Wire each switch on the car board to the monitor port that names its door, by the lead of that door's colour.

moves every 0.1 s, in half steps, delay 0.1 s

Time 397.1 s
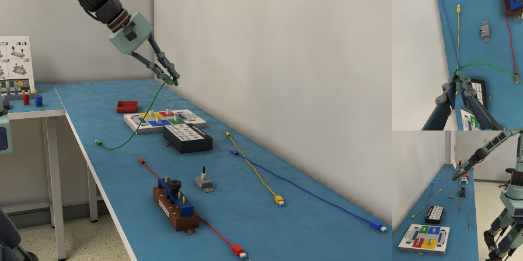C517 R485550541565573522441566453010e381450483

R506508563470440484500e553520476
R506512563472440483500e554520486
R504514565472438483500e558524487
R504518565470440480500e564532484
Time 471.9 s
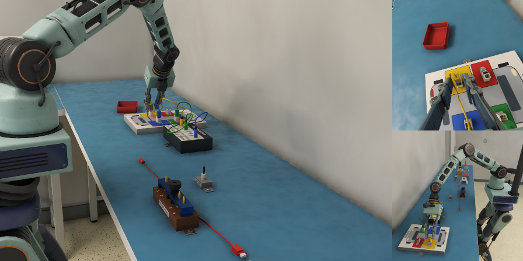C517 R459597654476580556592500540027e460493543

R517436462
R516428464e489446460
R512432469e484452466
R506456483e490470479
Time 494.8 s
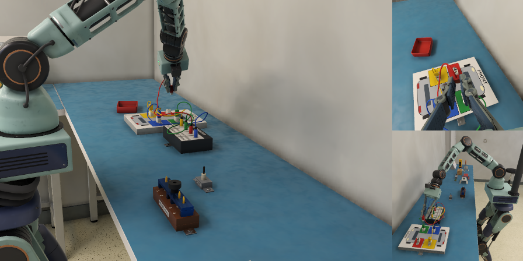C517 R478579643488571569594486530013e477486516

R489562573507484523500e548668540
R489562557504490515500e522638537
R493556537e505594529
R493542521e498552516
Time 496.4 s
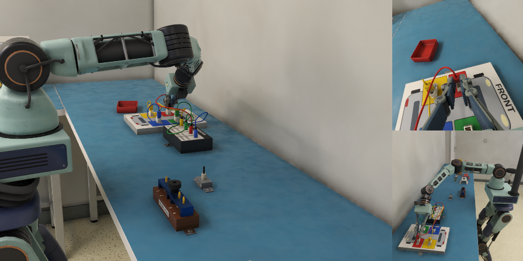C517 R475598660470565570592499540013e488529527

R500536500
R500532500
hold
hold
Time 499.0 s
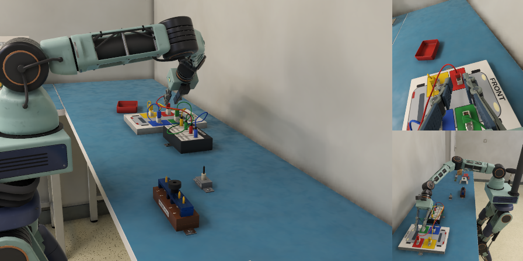C517 R479591652471566569592499539027e490524521

R520414454
R514410465
R509412477500500500540
R506426485500500500540
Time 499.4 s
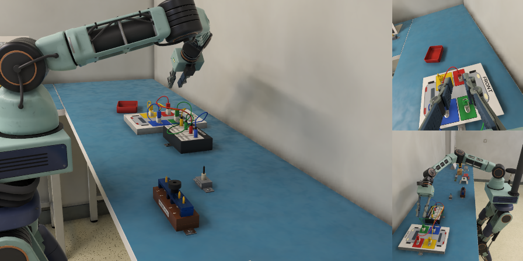C517 R483570643471566570592499539029e492509508

R505444491500500502540
R503458494500500502540e503496492
R502476496500500500540e506508497
R502490498500500500540
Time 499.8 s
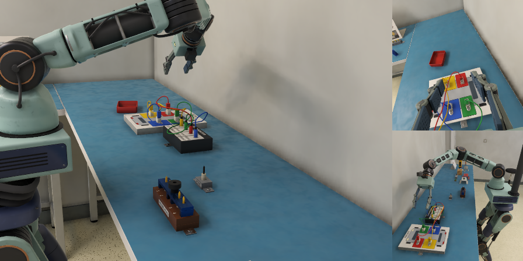C517 R483560641471566569592499539072e491506506

R500498502500500500540
R500500502500498500540
R500502500500498500531
R500502500500500500500
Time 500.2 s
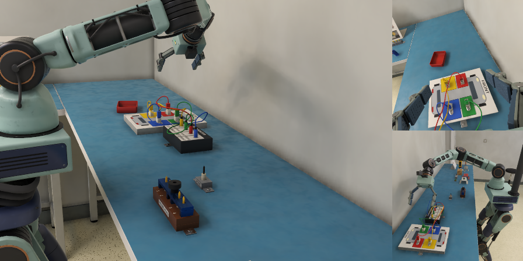C517 R483560641470566569592499540129e492507506

R500500500
hold
hold
hold
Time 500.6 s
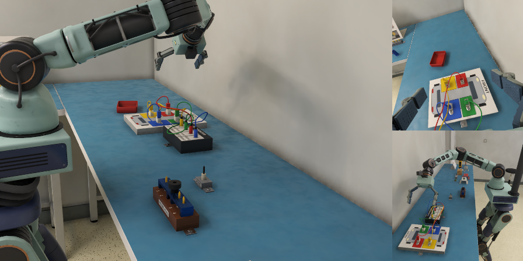C517 R483560641471566569592499540138e492507506

hold
hold
hold
hold
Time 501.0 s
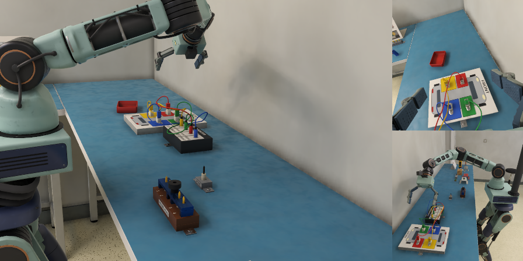C517 R483560641471566569592499540138e492507506

done
